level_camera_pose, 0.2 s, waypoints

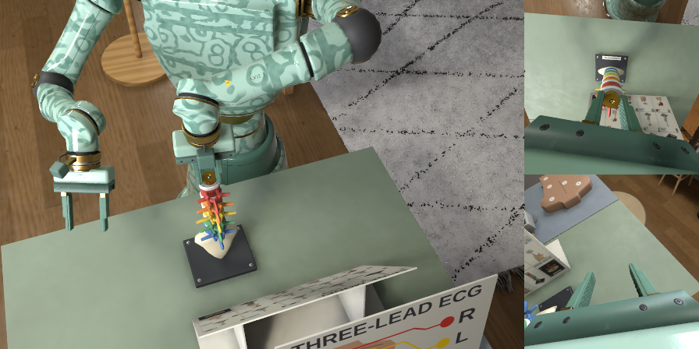R -361 997 627, -2 76 -65, -100 0 4, 61. L -106 907 685, 1 100 -1, 99 -1 15, 27. Base. Camera 1218, 0 80 60, 100 0 0
R410749407498576435400500504061 L473727421501600499599499515027 B500500500

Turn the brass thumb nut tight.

L474727421502600499572498431000
